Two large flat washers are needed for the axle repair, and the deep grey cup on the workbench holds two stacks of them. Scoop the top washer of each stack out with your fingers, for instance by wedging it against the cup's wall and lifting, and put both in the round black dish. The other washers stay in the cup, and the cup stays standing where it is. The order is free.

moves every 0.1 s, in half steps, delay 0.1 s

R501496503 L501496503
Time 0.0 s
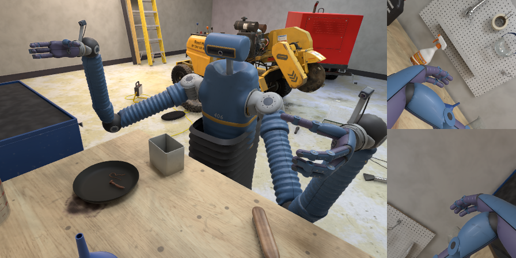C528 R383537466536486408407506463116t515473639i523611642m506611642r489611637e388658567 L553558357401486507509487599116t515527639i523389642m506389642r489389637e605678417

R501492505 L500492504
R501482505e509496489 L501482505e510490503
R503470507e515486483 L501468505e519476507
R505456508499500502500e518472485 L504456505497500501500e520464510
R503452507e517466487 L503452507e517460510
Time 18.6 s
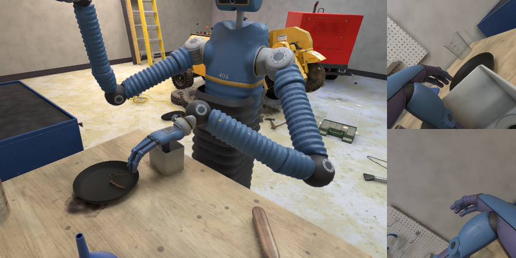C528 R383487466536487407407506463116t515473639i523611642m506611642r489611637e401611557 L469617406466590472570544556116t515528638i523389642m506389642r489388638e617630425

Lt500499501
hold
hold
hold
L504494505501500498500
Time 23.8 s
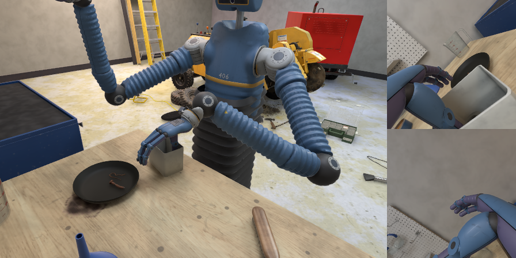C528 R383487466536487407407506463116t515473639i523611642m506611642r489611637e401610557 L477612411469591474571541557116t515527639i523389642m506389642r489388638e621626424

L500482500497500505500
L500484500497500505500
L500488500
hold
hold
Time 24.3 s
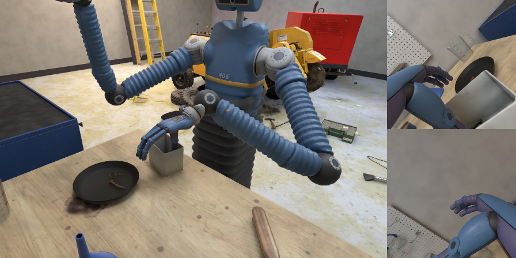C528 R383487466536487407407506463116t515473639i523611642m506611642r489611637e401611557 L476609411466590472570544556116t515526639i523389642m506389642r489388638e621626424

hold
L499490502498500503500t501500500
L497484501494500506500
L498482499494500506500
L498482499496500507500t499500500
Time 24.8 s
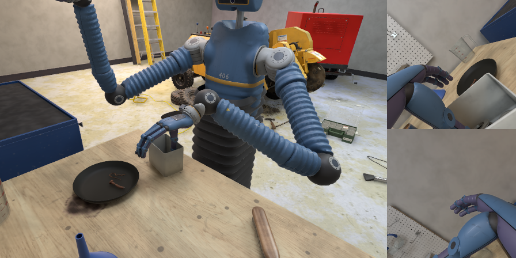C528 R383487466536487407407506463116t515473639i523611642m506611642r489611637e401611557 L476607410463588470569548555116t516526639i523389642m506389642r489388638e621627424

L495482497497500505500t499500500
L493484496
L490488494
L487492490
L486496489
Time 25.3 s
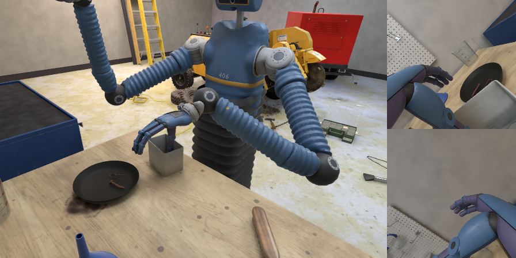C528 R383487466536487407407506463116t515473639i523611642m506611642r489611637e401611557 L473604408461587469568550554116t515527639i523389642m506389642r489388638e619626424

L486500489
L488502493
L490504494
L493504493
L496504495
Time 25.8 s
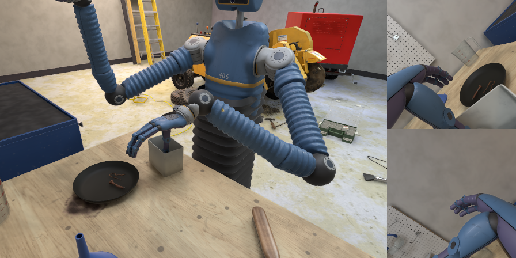C528 R383487466536487407407506463116t515473639i523611642m506611642r489611637e401611557 L469605405461587469568550554116t515527639i523389642m506389642r489388638e616627424

L498502499
hold
hold
hold
L501498505500504500500t500499500r500503500
L504500509500508500500t500493503i500504501m500502500r500505500
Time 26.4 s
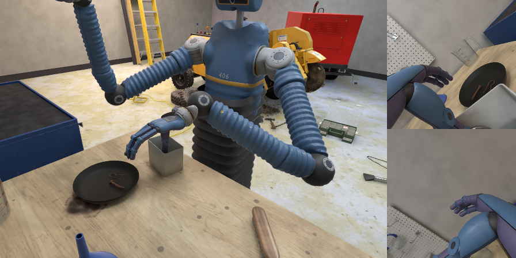C528 R383487466536487407407506463116t515473639i523611642m506611642r489611637e401611557 L469606405461587469568550554116t515526639i523389642m506389642r489389638e616627424

L506500509t500499500i500501500r500501500
L507498504t500498501i500504500m500505500r500502500
L506498506t500498501i500503499m500505500r500504500
L506498506t500495501i500504500m500505500
L506498506t500495501i500505500m500505500r500504500
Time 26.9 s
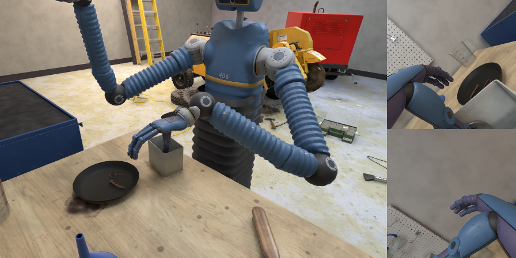C528 R383487466536487407407506463116t515473639i523611642m506611642r489611637e401611557 L470607407460587470569550552110t515520641i523395642m506396642r489395638e618627424

L506498506t500496501i500503500m500502500r500506500
L506498506t500484504i499510501m500505500r500506500
L506500506t500498500i500502500m500503500r500501500
L507500504t500501498i500503500m500505500r500502500
L507500504t500509497i500503499m500505500r500505500
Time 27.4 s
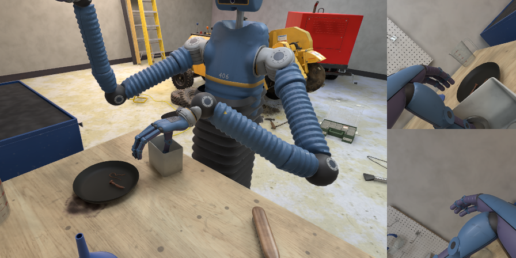C528 R383487466536487407407506463116t515473639i523611642m506611642r489611637e401611557 L471607408460587470569550552096t515513642i523402643m506402642r489401638e619628425

L506498506m500505500r500505500
L506498506t500504500i500505500m500505500r500505500
L507500504t500495501i500503500m500501500r500505500
L507500504t500484503i500507500m500502500r500505500
L506498506t500495502i500501500r500501500
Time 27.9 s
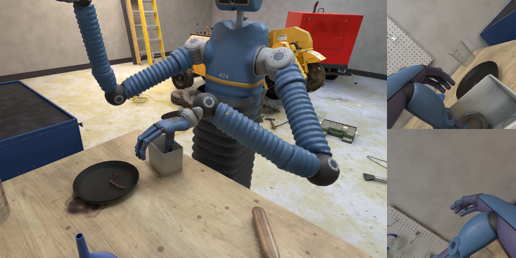C528 R383487466536487407407506463116t515473639i523611642m506611642r489611637e401611557 L473608409460587470569550552088t515511643i523410642m506408642r490410638e621628425

L506498506t500498500i500503500m500505500r500502500
L506498506t500495498i500505500m500505500r500505500
L507498504t500488499i500505500m500505500
L507498504t500489500i500505500m500505500r500505500
L506500506t500493501i500505500m500505500r500505500
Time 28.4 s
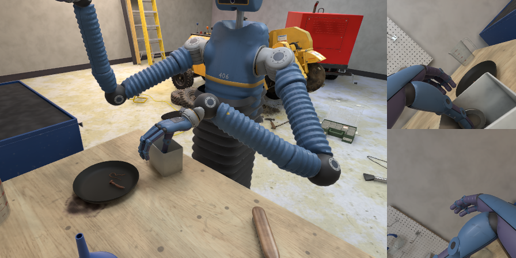C528 R383487466536487407407506463116t515473639i523611642m506611642r489611637e401611557 L474609409460587470569550552071t515501643i523416642m506415642r490415638e622628425

L504500505t500496500i500505500m500505500r500505500
L505500503t500495501i500505500m500505500r500505500
L507498504t500496501i500504500m500505500r500504500e505496499
L506498506t500493502i500504500m500502500r500505500
L506500506t500481502i500510498m500505499r500504500
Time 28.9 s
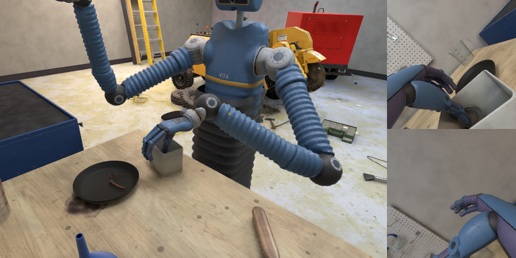C528 R383487466536487407407506463116t515473639i523611642m506611642r489611637e401610557 L475609410460587470569550552055t515493644i523424642m506422642r490423638e624628425

L506500506t500500499i500502500m500503500
L506500506t500504498i500502500m500505500r500504500
L506500506t500507499i500502501m500504501r500505500
L506500506m500505500r500505500
L506498506t500495501i500501500m500501500r500504500
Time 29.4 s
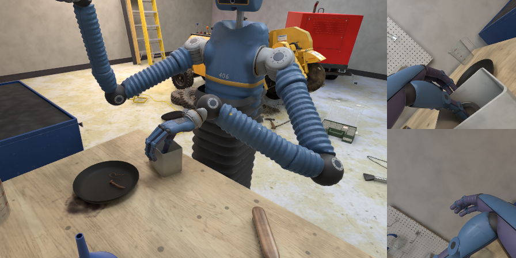C528 R383487466536487407407506463116t515473639i523611642m506611642r489611637e401611557 L476610411460587470569550552046t515491644i523431642m506429642r490430638e625628426

L506500506t500481501i500506498m500503498
Lt500499500i500503500m500503500r500503500
L505500503t500501500i500503501m500504501r500504500
L507500504t500502499i500502501m500503501r500505500
L506500506i500504500m500505500r500505500
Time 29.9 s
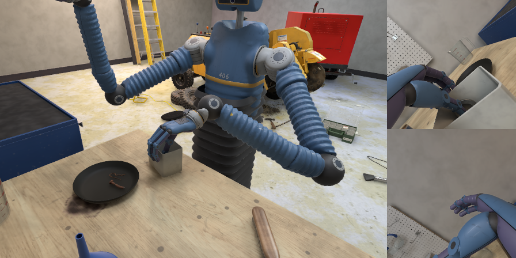C528 R383487466536487407407506463116t515473639i523611642m506611642r489611637e401611557 L478611412460587470569550552035t515484645i523435642m506434642r490436638e626629426

L506498506t500496500i500505500m500505500r500505500
L506500506t500495500i500504500m500505500r500504500
Lt500495500i500504500m500505500
L502498504t500495500r500501500
Lt500494500i500503499m500502499r500502499
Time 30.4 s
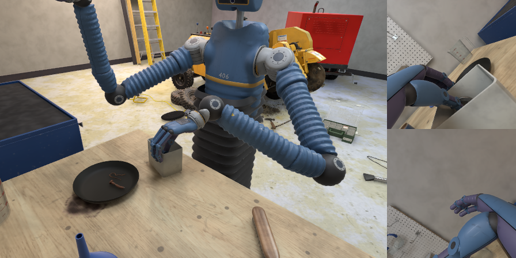C528 R383487466536487407407506463116t515473639i523611642m506611642r489611637e401611557 L478612413460587470569550552020t515477644i523442642m506442642r490440638e627629427

Lt501485500i499508497m500504498r500503499
Lt501479499i499511496m500506498r500504498
Lt500504500i501498502m500499501r500501500
Lt499508499i501496502
Lt500509499i500496501m500497501
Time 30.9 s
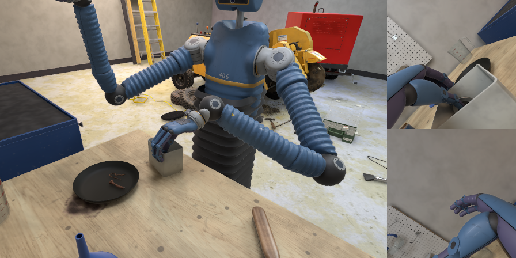C528 R383487466536487407407506463116t515473639i523611642m506611642r489611637e401611557 L478612413460587470569550552014t515472644i523443642m506443642r490442638e627629427

L502498504t500504500m500499500
Lt500501500i500500499
Li500501500
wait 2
L498498499500502500500t500497500i500503500m500503500
L497500498500506500500t500495500i500505500m500505500
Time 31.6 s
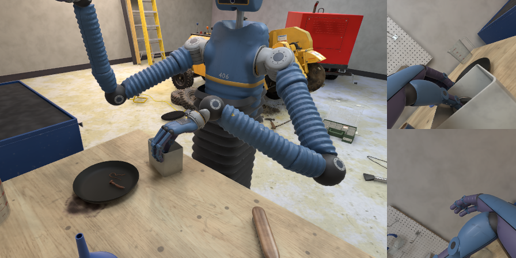C528 R383487466536487407407506463116t515473639i523611642m506611642r489611637e401611557 L478612413460587470570550552017t515475644i523443642m506442642r490441638e628629427

L498500499t500495500i500505500m500505500
Lt500496500i500505500m500505500
Lt500501500i500505500m500505500
Lt500499500i500501500m500500499
Lt500498500i499501499
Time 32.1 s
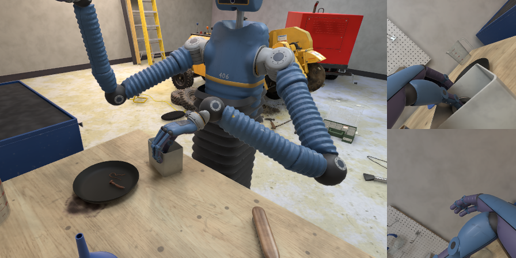C528 R383487466536487407407506463116t515473639i523611642m506611642r489611637e401611557 L478612413460587471571550550008t515471644i523449643m506448642r490442638e628629427

hold
hold
Lm500501500
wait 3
L500492500
L500488500
L502484501
L501478503
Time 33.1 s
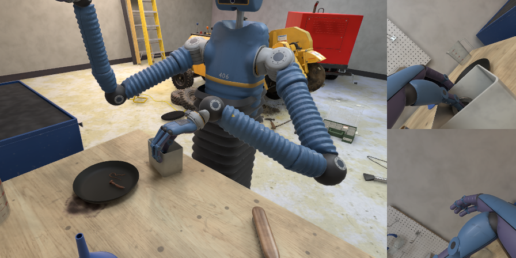C528 R383487466536487407407506463116t515473639i523611642m506611642r489611637e401611557 L478611412460587471571550550008t515471644i523448642m506447642r490442638e628628426

L501474503
L501476503
L502484501i500501500
Lt500499500
hold
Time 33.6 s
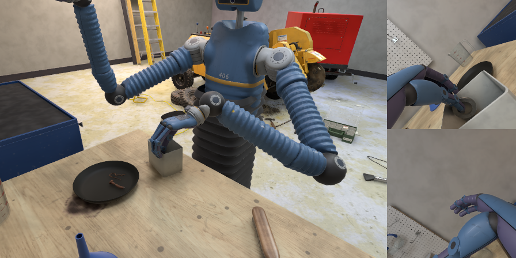C528 R383487466536487407407506463116t515473639i523611642m506611642r489611637e401611557 L478607412460587471571550550008t515471644i523448643m506447642r490442638e626627425

hold
Lt500498500
hold
hold
hold
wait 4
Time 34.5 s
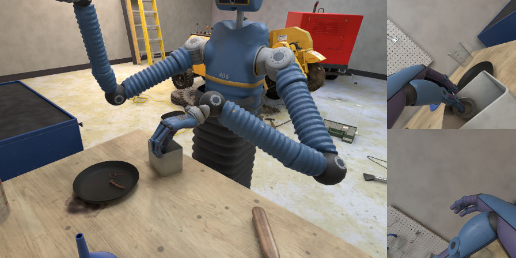C528 R383487466536487407407506463116t515473639i523611642m506611642r489611637e401611557 L478607412460587471571550550008t515471644i523448643m506447642r490442638e626627425

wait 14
Li500501499
hold
L501490503
L501486503
L501482503
L501480503
L502482501
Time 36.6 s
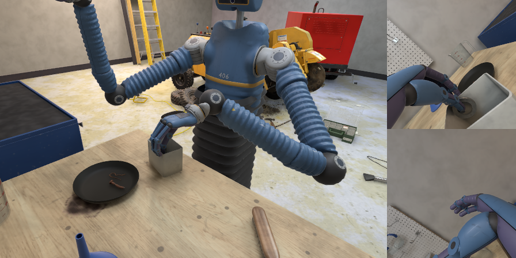C528 R383487466536487407407506463116t515473639i523611642m506611642r489611637e401611557 L478605412460587471571550550008t515471644i523448642m506447642r490442638e625626424

L502484501
L502488501
L499488502t500499500
Lt500499500
hold
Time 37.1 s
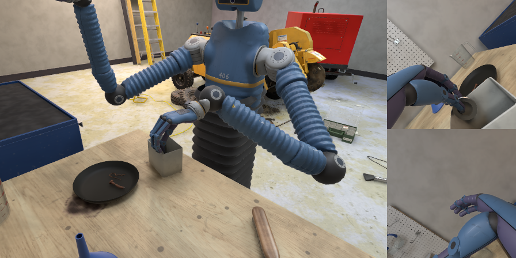C528 R383487466536487407407506463116t515473639i523611642m506611642r489611637e401611557 L477602412460587471571550550008t515471644i523449642m506448642r490442638e624625424

hold
L502496501t500497500i500501500
L502494501501500498500t500494500i500503499m500501500r500501500
L502494501502500497500t500493500
L499494502503500495500m500502500
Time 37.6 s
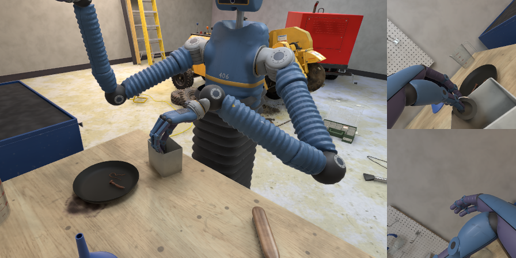C528 R383487466536487407407506463116t515473639i523611642m506611642r489611637e401611557 L478602412461588472571548551005t515469644i523450642m506448642r490443638e624624423

L499494502503500495500i499503499r500501500
L502492501502500497500
L503490502t501495499
L502488504m500501499r500501500
L502490504t501494500m500502499
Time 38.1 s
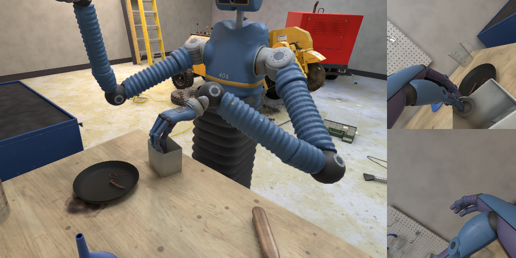C528 R383487466536487407407506463116t515473639i523611642m506611642r489611637e401611557 L478601412463589473573546551003t515468644i523451642m506449642r490444638e622623422

Li500504499m500503499
L502496501r500501500
hold
L502494501t501493499
L502480504501500498500t501492499r500501500e494486491
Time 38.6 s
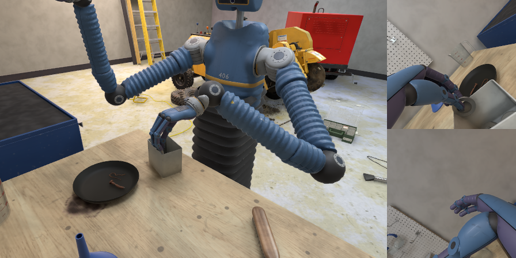C528 R383487466536487407407506463116t515473639i523611642m506611642r489611637e401611557 L478600412463589473573546551003t515468644i523451642m506450642r490445638e622622422

L502462504
L501444503501500498500i499504498
L497438501502500497500
L488444493503500495500
L473458483
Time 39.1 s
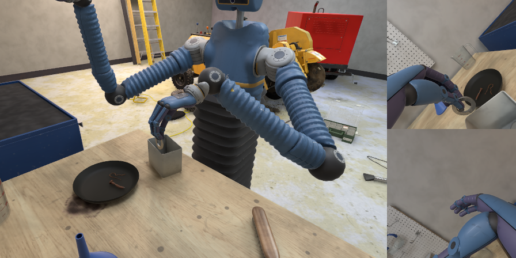C528 R383487466536487407407506463116t515473639i523611642m506611642r489611637e401611557 L477588412466591475574542552002t515468644i523451642m506450642r490446637e616615417

L454482472503504495500
L440504464504510493500
L433518459504512493500
L433526459504510493500
L435528460503510495500e449494499
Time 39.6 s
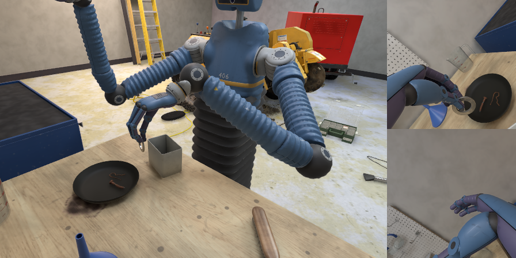C528 R383487466536487407407506463116t515473639i523611642m506611642r489611637e401611557 L461590402470594481580535548002t515468644i523451642m506450642r490446637e602612416

L434528462503512495500
L440534464504510493500
L448546466505510491500
L459560471503508490500
L470566477503506490500
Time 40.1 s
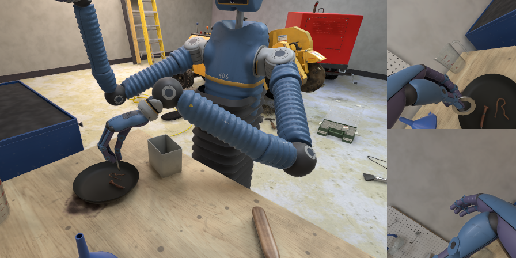C528 R383487466536487407407506463116t515473639i523611642m506611642r489611637e401610557 L446603393476596488587527542002t515468644i523451642m506450642r490446637e590611416

L475560483505506491500
L482546487504504493500
L493524493500502496500
L500506500
hold
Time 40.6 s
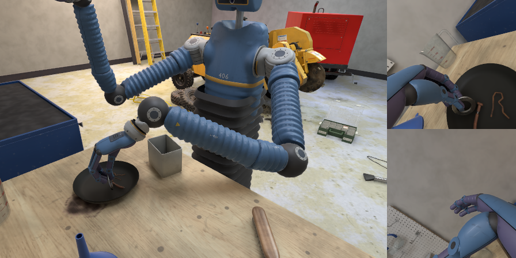C528 R383487466536487407407506463116t515473639i523611642m506611642r489611637e401610557 L442614390482598491590520539002t515468644i523451642m506450642r490446637e586613418

hold
L498500499504500493500
L495506497507500485500t501494500i499503499m500503499r500501500
L487504494510500480500
L482502491509500477500t501495500
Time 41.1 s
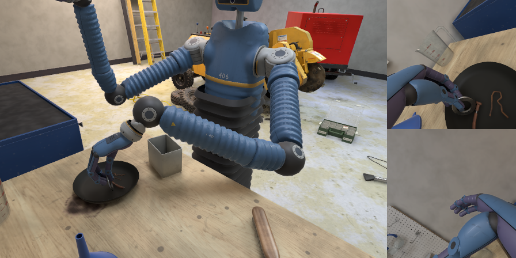C528 R383487466536487407407506463116t515473639i523611642m506611642r489611637e401610557 L441615389490599496591511540002t515468644i523451642m506450642r490447637e581610417

L479504492507500481500i499503499m500502499
L481508493505500489500
L484512492t500495500
L486516492
L490516494
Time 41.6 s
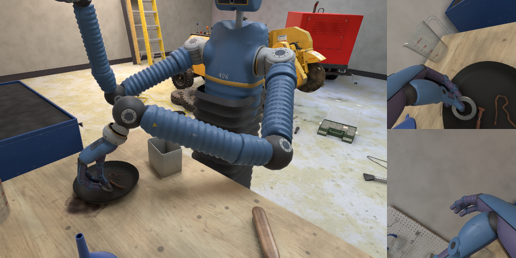C528 R383487466536487408407506463116t515473639i523611642m506611642r489611637e401610557 L436619387500600500592500540004t515469644i523450642m506450642r490447637e572606418

L492516498t501495500
L496514500
L498510499
L501504498
hold
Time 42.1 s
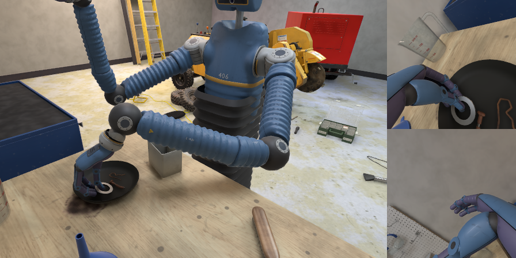C528 R383487466536487407407506463116t515473639i523611642m506611642r489611637e401610557 L434622386500600500592500540005t515469644i523449643m506449643r490447637e570608419

hold
hold
hold
hold
L505498499
hold
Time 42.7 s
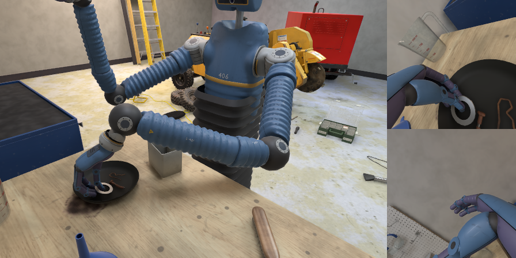C528 R383487466536487408407506463116t515473639i523611642m506611642r489611637e401610557 L434622386500600500592500540005t515469644i523449643m506449643r490447637e571608419

hold
L502496501500500500500
hold
Lt500496500i499504499m500503499
L503498499t500499500i500501500m500501500
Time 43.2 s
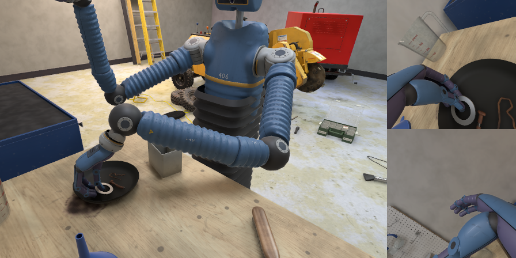C528 R383487466536487408407506463116t515473639i523611642m506611642r489611637e401610557 L434622386500600500592500540005t515469644i523449643m506449643r490447637e570608419

L501498498t500501500i500499500m500499500
L500496500r500499500
L500496500t500499500i500501499m500501499r500499500
L500496500t501500500i500501499m500501499
L500496500t500502500i500499499m500499499r500498500
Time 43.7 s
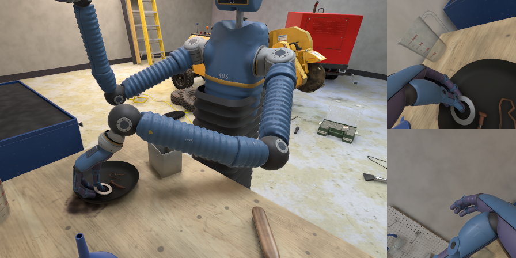C528 R383487466536487408407506463116t515473639i523611642m506611642r489611637e401610557 L433622386500600500592500540007t515470644i523448643m506448643r490446637e570608419

L502490501t500506501i499495500m500495500r500495500
L504484500t500503500i499496500m500496500r500498500
L506468501t500504500i500495500m500496500r500497500e494482494
L510458503t500505500i500495500m500495500r500495500
L508468502t500508500i500493500m500492500r500491500
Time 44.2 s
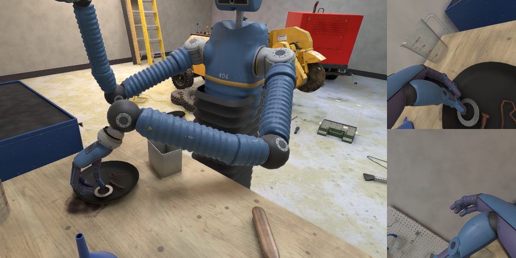C528 R383487466536487408407506463116t515473639i523611642m506611642r489611637e401610557 L434617386500600500592500540020t515476644i523441643m506442643r490440637e570604418

Lt500508500i500493500m500492500r500491500
Lt500505500r500495500
Lr500499500
L502492504500498500500i500499500
L503468511498492503500t500503500i500496500m500497500r500498500
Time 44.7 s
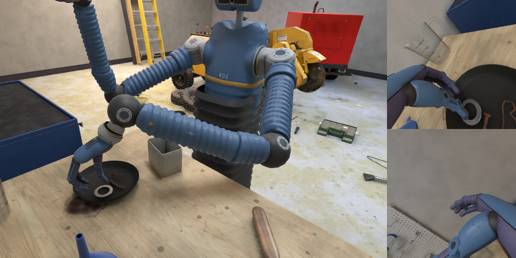C528 R383487466536487407407506463116t515473639i523611642m506611642r489611637e401610557 L434616386500600500591500541035t515484644i523434643m506434643r490433637e570604418

L504442524495484509500t500501500i500498500m500499500r500499500
L517426541493478512500t500504500i500496500m500496500r500496500
L534424556492478516500t500501500i500499500m500499500r500498500
L555432564491486518500t500505499i500496499m500496499r500496500
L572446567490496517500t500501500i500499500m500499500r500499500
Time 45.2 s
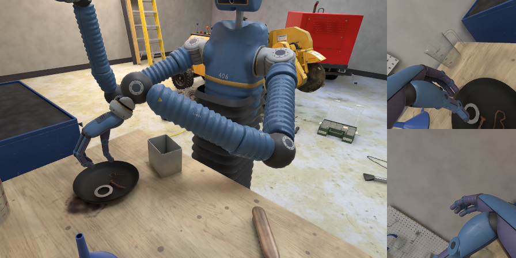C528 R383487467536487408407506463116t515473639i523611642m506611642r489611637e401610557 L440599397488599492583514554043t515488644i523429642m506430642r490429638e577604416

L579460570491500515500t500504500i500496500m500495500r500496500e575520492
L583470572491500515500t500502500i500499500m500498500r500499500e576520495
L586478574491500515500t500505500i500496500m500496500r500496500e580526500
L585490573491502515500t500502500i500498500m500499500r500498500
L574498564492502514500t500505499i500495500m499496500r500495500
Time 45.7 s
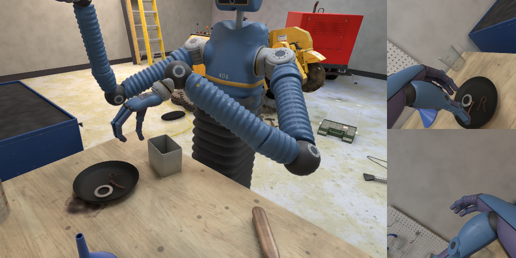C528 R383487466536487408407506463116t515473639i523611642m506611642r489611637e401611557 L460592416473595482579532552053t515493644i523425642m507425642r490424638e598611415

L559502550494500510500t500507499i500493500m499493500r500493500
L534502528497500505500t500509498i500491500m500491500r500491500
Li500494500
L501498503
hold
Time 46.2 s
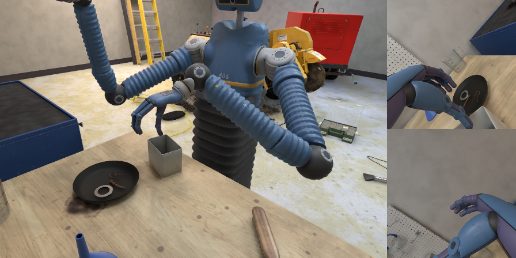C528 R383487466536487408407506463116t515473639i523611642m506611642r489611637e401611557 L468592422469593479577538551071t515502642i523415642m506415642r490414638e606614416

R502496504
hold
hold
hold
hold
L502504504499500502500t500503500i500497500m500497500r500497500
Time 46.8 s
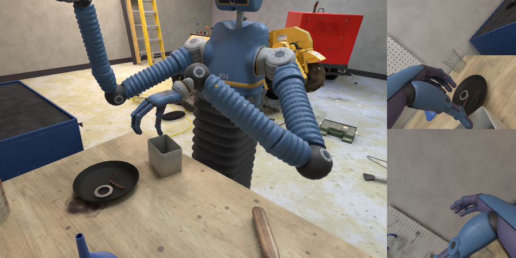C528 R383487466536487408407506463116t515473639i523611642m506611642r489611637e401611557 L468592422469593479578537551071t515502642i523415642m506415642r490414638e606614416

L504512505t500502500i500499500m500498500r500499500
L503522502498500503500t500504499i500496500m500496500r500496500
L500528500t500502499i500498500m500498500r500498500
L498530499496500502500t500505499i500495500m500495500r500495500
L498530499t500502500i500498500m500498500r500499500
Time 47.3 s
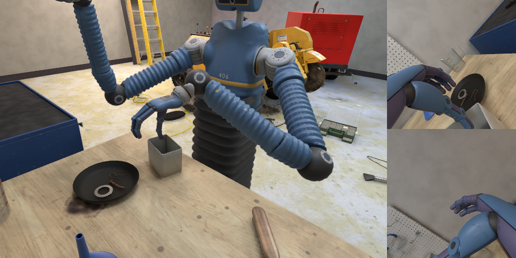C528 R383487466536487407407506463116t515473639i523611642m506611642r489611637e401611557 L468598422467592478577540550079t515506642i523411642m506411642r489410638e609618418

L498532499498500503500t500504501i500496500m500496500r500496500
L498530499i500498500m500498500r500498500e514518508
L498530499498500503500t500504502i500495500m500495500r500495500e514516508
L497526498498500503500i500498500m500498500r500498500
L497524498t500507498i500496500m500496500r500496500
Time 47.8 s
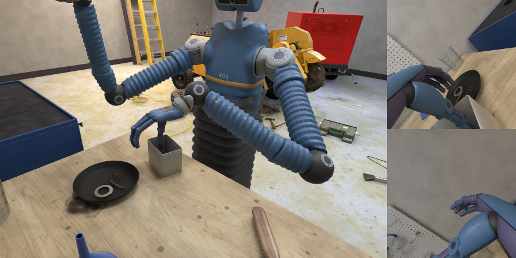C528 R383487466536487407407506463116t515473639i523611642m506611642r489611637e401611557 L466607421465591476576542549090t515510644i523405642m506405642r489405638e612623421

L498524499499500502500t500504497i500499500m500499500r500499500
L498520499t500505498i500496500m500496500r500496500
L497516498t500500499i500499500m500499500r500499500
L496514500t501503499i500497500m500497500r500496500
L497512498t501499500i500500499m499500500r500500499
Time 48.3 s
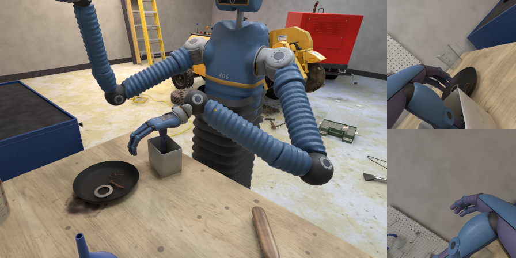C528 R383487466536487407407506463116t515473639i523611642m506611642r489611637e401611557 L465613420464590476575544549099t514516642i523402642m506402642r489401638e613626423

L497508498t500503500i500497500m500497500r500497500
L497506498t500499500i499500500m500500499r500501500
L495506497t500502499i500497500m500497499r500497500
L495506497t500505499i500495500m500494500r500494500
Lt500509498i500491500m500491501r500491500
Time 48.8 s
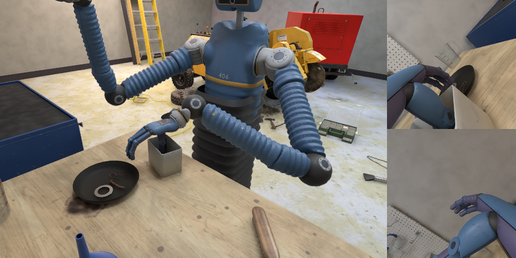C528 R383487466536487407407506463116t515473639i523611642m506611642r489611637e401611557 L464616419464590476575543549104t515518641i523399642m506399642r489398637e613627424

L499498502t500508498i500492500m500492500r500492500
Li500495500
hold
hold
L498496499
